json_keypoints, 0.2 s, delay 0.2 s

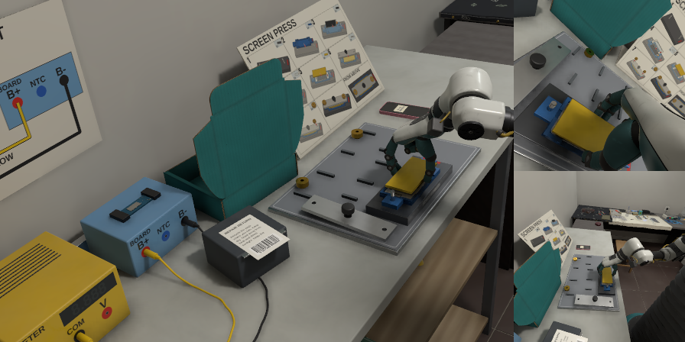R 378 -333 62, 0 -1 -100, 94 -35 1, 53, tips 15 10 125, 23 78 125, 6 79 125, -10 43 56, -22 41 51. Base. Camera 280 760 771, 31 -79 -53, -95 -29 -12
{"arm": {"points": [377.1, -332.2, 182.5, 343.4, -320.1, 62.3, 411.9, -345.9, 62.7], "thumb": [15.0, 10.4, 124.6], "index": [23.4, 78.4, 125.4], "middle": [6.0, 78.8, 125.3], "ring": [-10.0, 43.3, 55.8], "little": [-21.7, 41.4, 51.2]}, "base": [0.0, 0.0, 0.000]}

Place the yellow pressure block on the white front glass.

{"arm": {"points": [379.1, -332.8, 170.9, 352.3, -323.5, 50.7, 406.8, -344.1, 51.1], "thumb": [15.4, 19.6, 124.3], "index": [22.9, 73.2, 125.0], "middle": [6.0, 75.0, 125.0], "ring": [-10.4, 42.8, 55.9], "little": [-21.1, 40.9, 51.7]}, "base": [0.0, 0.1, 0.000]}
